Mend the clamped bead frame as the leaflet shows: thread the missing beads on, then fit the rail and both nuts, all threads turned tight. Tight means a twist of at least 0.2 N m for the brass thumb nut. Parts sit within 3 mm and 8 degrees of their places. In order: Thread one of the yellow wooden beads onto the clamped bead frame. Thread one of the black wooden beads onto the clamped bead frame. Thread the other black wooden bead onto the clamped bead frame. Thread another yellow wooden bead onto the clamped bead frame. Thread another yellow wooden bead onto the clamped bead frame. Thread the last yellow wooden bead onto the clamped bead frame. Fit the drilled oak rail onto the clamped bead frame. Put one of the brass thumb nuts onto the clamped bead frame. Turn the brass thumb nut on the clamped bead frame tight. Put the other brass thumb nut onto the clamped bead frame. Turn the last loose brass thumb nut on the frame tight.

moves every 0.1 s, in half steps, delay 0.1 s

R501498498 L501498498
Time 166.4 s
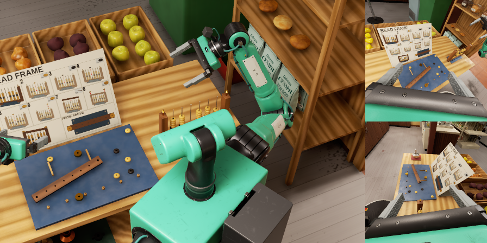C549 R500812571417550477461475588110e589865571 L396797488521556580597494478110e377818368

B499499496
B496496485
B491492471
B486488458
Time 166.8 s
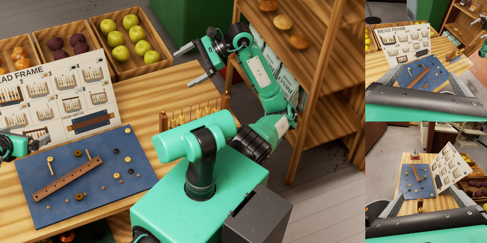C549 R508812572416551481465475590110e598865568 L400797494525556579596493474110e377818375

B483485447
B480483438
B478482431
B477481428
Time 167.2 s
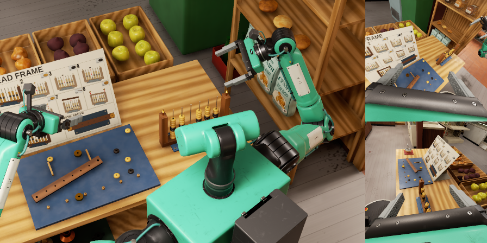C549 R546812573414550497482475595110e633865552 L426797516539556573590494456110e379818403

B478481429
R501498496 B479482433
B481484439
B484487449
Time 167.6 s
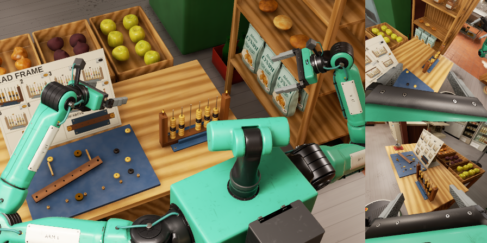C549 R587812566415550515502475597110e667865527 L457797535553556563579494439110e388818434

B488490461
L495500496 B492493474
B496496488
hold
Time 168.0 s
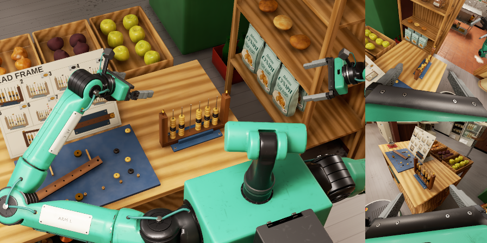C549 R603812560416550522510475596110e679865515 L471797540558556558574494432110e394819446

hold
hold
hold
hold
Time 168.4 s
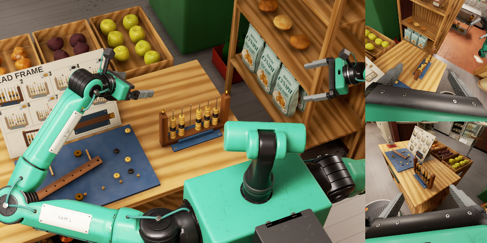C549 R602812560416550522510475596110e679865515 L470797540558556558573494432110e394818446

hold
hold
L499502498
L499518504494496500500
L497546516485486502500
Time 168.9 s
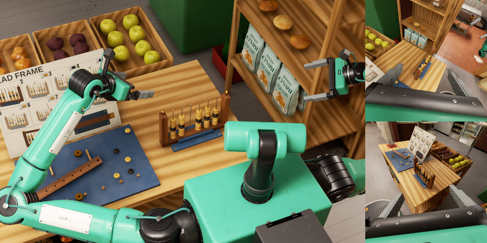C549 R602812560416550522510475596110e679865515 L470799540558557558574492434110e394819446

L492582527476476503500
L488616532467468505500
L484642533460460507500e508510523
L480660525459452510500e508508523
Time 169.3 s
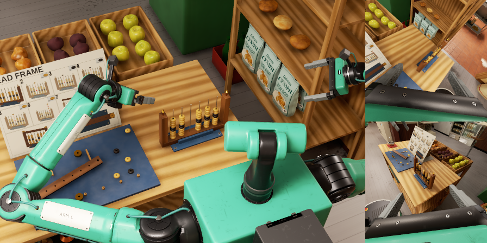C549 R602812560416550522510475596110e679865515 L468823548542573554588482456110e395821449

L474666515462448515500e509512526
L472666504468446517500e508516523
L469656493473448519500e509514524
L469640484480452519500e507514519
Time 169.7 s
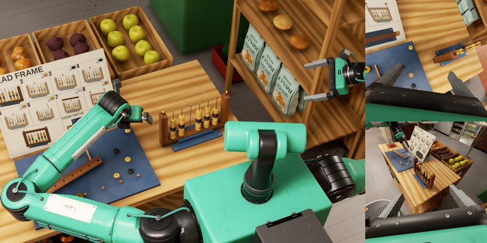C549 R602812560416550522510475596110e679865516 L462860550512589544599487499110e397824454

L473616479486458517500e509512519
L479592479493468515500e509512517
L484564483496476511500e508510515
L490536486498486508500e505506510
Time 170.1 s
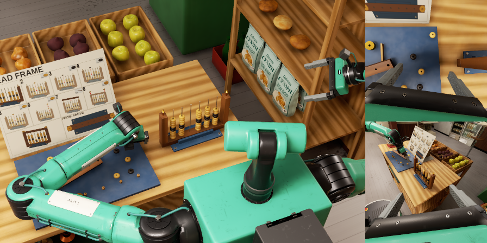C549 R602812560416550522510475596110e679865515 L457881546491592539597498525110e398827457

L496514493e503502505
hold
L499498498500500500500
hold
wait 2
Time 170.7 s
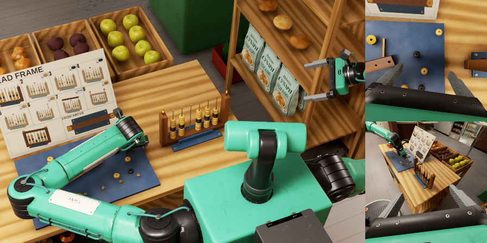C549 R602812560416550522510475596110e679865515 L456883545489592538596500527110e398827457

hold
L501496496
hold
L499498498
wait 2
L499514498500500500497
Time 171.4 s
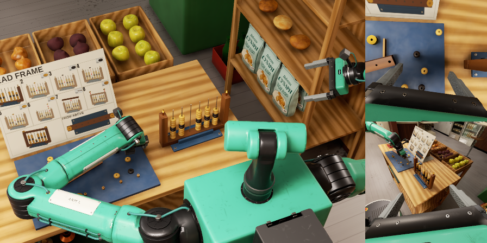C549 R602812560416550522510475596110e679865515 L456882545489592538596500527110e398827457

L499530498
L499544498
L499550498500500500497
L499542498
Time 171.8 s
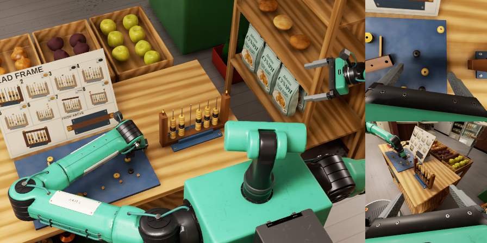C549 R602812560416550522510475596110e679865515 L456890545489592537596500527104e399831457

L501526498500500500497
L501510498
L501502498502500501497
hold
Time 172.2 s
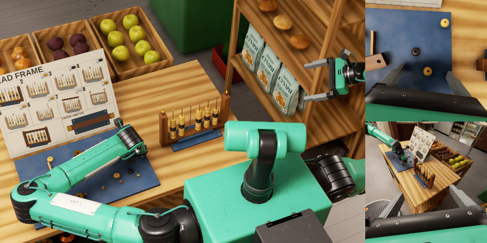C549 R602812560416550522510475596110e679865515 L456895545489592537596500527098e399833457

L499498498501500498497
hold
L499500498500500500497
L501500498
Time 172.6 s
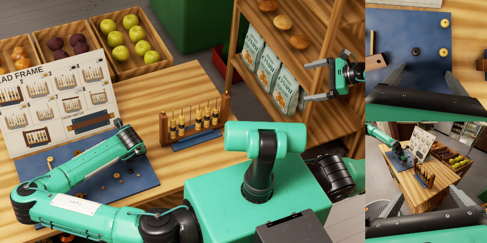C549 R602812560416550522510475596110e679865515 L456895545490592538596500527092e399833457

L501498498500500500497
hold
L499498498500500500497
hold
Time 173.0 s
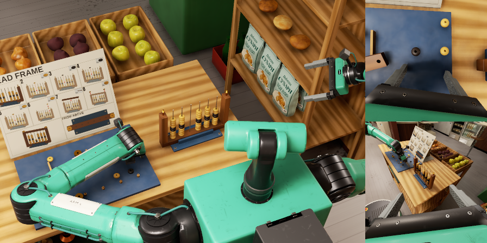C549 R602812560416550522510475596110e679865515 L456895545489592538596500527086e399833457

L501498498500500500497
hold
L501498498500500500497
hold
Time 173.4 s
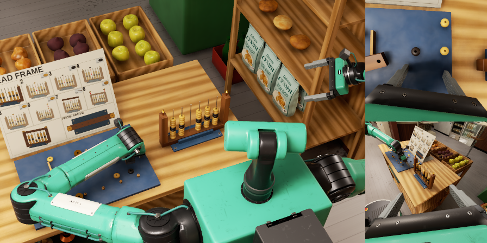C549 R602812560416550522510475596110e679865515 L456895545489592538596500527080e399833457

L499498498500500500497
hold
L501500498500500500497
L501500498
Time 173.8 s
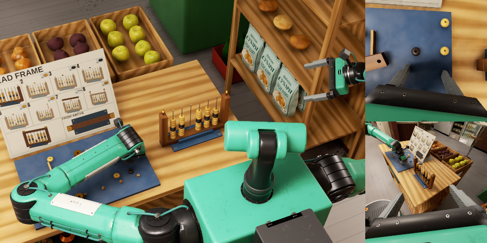C549 R602812560416550522510475596110e679865515 L456895545489592537596500527074e399833457

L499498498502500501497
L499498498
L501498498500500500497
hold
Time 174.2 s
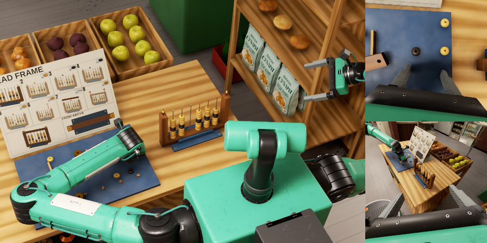C549 R602812560416550522510475596110e679865515 L456895545489592538596500527068e399833457

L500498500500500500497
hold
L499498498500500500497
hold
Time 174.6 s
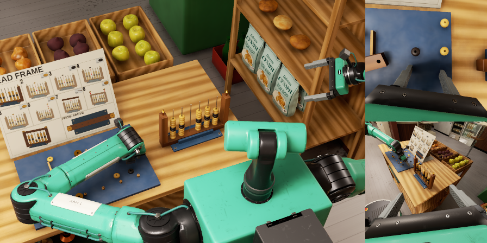C549 R602812560416550522510475596110e679865515 L456895545489592538596500527062e399833457

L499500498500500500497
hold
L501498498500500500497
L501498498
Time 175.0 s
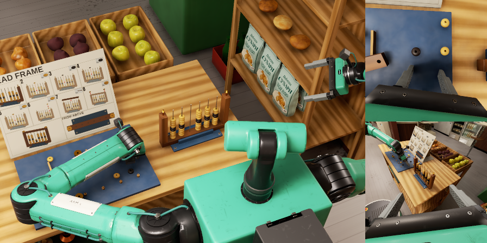C549 R602812560416550522510475596110e679865515 L456896545489592537596500527056e399833457

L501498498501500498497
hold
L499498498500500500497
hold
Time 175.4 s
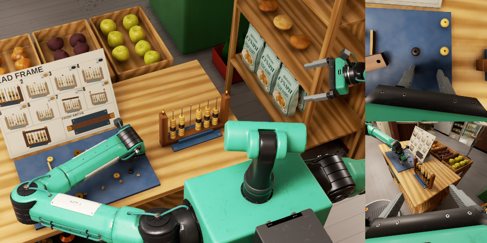C549 R602812560416550522510475596110e679865515 L456895545490592538596500527050e399833457

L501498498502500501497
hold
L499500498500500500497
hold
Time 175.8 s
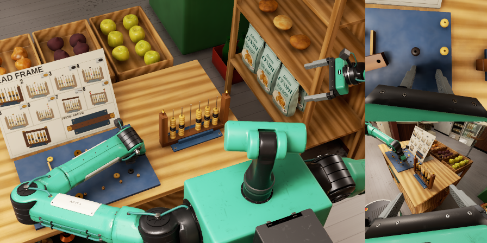C549 R602812560416550522510475596110e679865515 L456895545489592538596500527044e399833457

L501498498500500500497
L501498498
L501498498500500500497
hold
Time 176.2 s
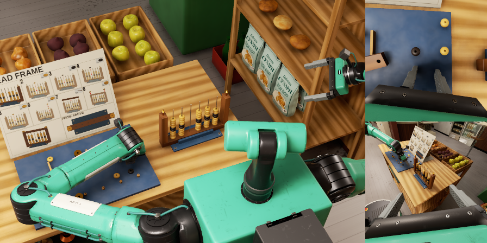C549 R602812560416550522510475596110e679865515 L456895545489592538596500527038e399833457

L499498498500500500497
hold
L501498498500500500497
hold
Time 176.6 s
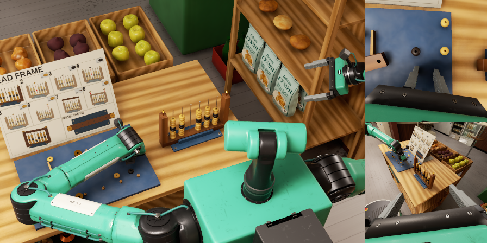C549 R602812560416550522510475596110e679865515 L456895545489592538596500527032e399833457

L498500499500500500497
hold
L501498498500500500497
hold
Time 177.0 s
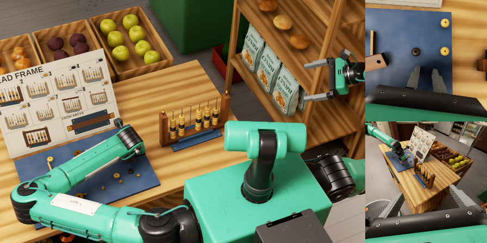C549 R602812560416550522510475596110e679865515 L456896545489592537596500527026e399833457

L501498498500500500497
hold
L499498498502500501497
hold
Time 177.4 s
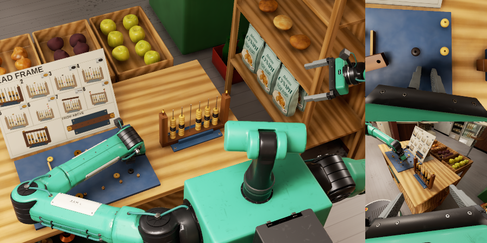C549 R602812560416550522510475596110e679865515 L456895545489592537596500527020e399833457

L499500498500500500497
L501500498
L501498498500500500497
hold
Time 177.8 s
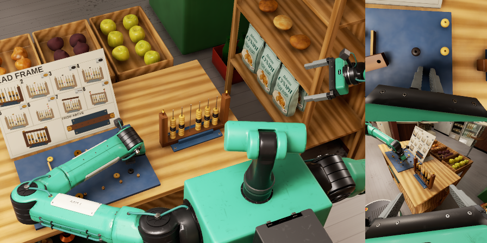C549 R602812560416550522510475596110e679865515 L456896545489592538596500527014e399833457

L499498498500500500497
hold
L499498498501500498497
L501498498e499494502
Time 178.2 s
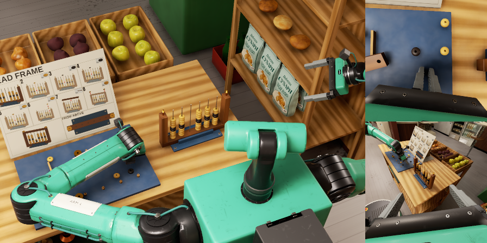C549 R602812560416550522510475596110e679865515 L456895545489592538596500527006e399833456

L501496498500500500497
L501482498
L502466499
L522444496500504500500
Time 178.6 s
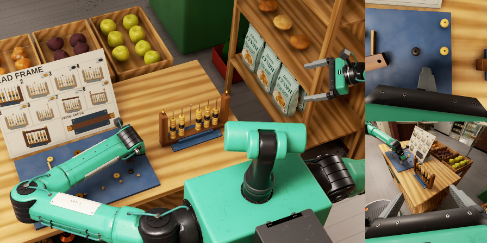C549 R602812560416550522510475596110e679865515 L456893545489592538596500527000e399831457

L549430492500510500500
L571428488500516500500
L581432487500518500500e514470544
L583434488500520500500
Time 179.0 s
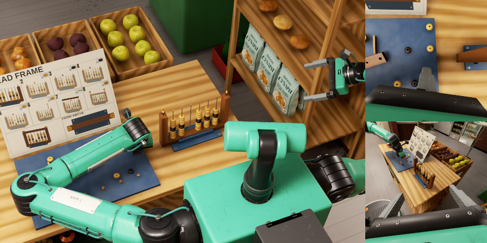C549 R602812560416550522510475596110e679865515 L468879544493592538598500518000e401825464

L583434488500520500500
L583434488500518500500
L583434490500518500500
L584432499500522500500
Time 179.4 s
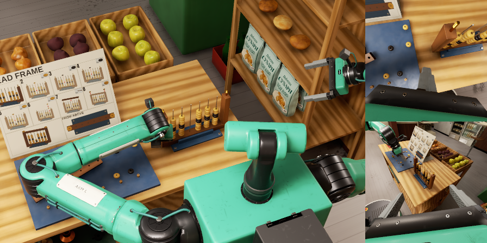C549 R602812560416550522510475596110e679865516 L487864541498592539600500504000e408819477

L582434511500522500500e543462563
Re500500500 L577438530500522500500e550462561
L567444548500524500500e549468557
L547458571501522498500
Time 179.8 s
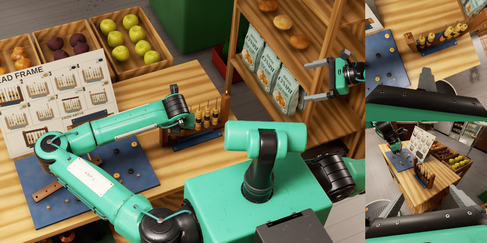C549 R603812560416550522510475596110e679865515 L504850546504592539599501487000e418811490

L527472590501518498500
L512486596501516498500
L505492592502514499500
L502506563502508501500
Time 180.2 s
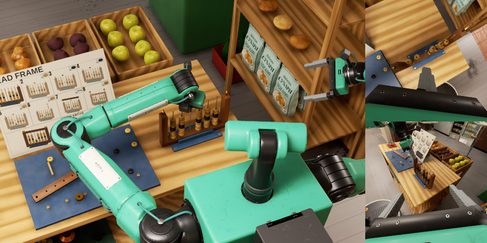C549 R602812560416550522510475596110e679865515 L510845566511592537596500473000e427810499

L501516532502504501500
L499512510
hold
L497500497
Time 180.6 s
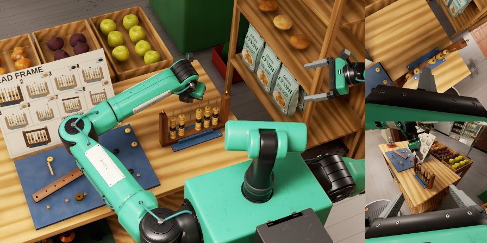C549 R603812560416550522510475596110e679865515 L511847573512592537595500470000e429811500

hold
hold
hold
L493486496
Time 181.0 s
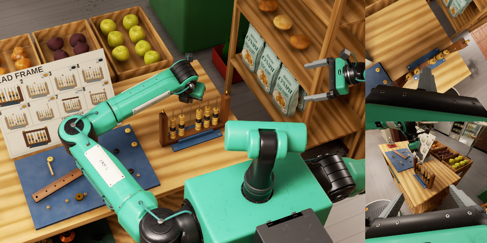C549 R603812560416550522510475596110e679865515 L511847573512592537595500470000e429811500

L481472494500496500511
L455456488500490500500
L432446483502486499510
L416442481502484499500
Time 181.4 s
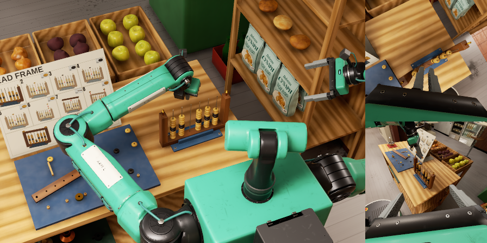C549 R603812560416550522510475596110e679865515 L502839571509592539597500476021e424808495

L412446479500484500509
L408462480500482500500
L406488479500482500505
L414526480502484501500
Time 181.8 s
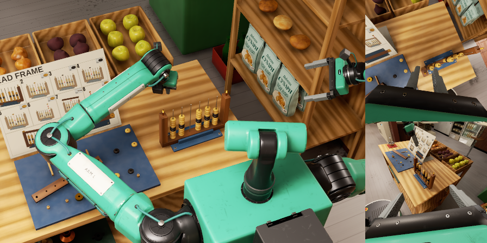C549 R603812560416550522510475596110e679865515 L482831567505592540599500489035e413805484

L428562482502486501500e461530450
L445586487500488500500
L461594490500492500500
L471598491500494500500
